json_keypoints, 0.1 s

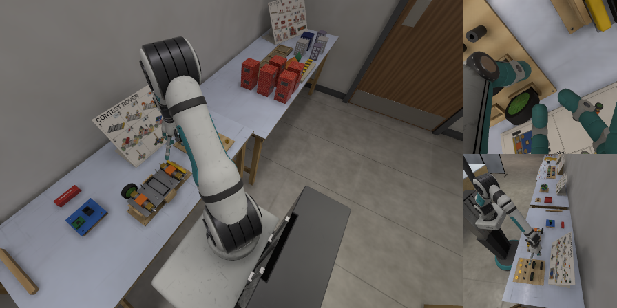R 545 -250 985, 0 1 -100, 100 2 0, 40, tips 0 -28 147, 112 -37 129, 17 22 147, -17 23 146, -112 -37 129. Base. Camera -17 124 1735, 32 -49 -81, -83 -55 0
{"arm": {"points": [544.7, -250.8, 1105.2, 514.8, -250.6, 985.2, 574.7, -249.2, 985.3], "thumb": [0.0, -27.8, 146.6], "index": [112.4, -36.7, 129.4], "middle": [16.6, 22.4, 146.6], "ring": [-16.5, 22.7, 146.4], "little": [-112.5, -37.0, 129.3]}, "base": [0.0, 0.0, 0.000]}

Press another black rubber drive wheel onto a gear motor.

{"arm": {"points": [539.3, -300.4, 1091.2, 509.1, -301.0, 971.3, 569.3, -299.7, 971.2], "thumb": [0.0, -28.4, 146.6], "index": [112.5, -36.7, 129.4], "middle": [16.6, 22.5, 146.6], "ring": [-16.7, 23.1, 146.5], "little": [-112.4, -37.0, 129.4]}}
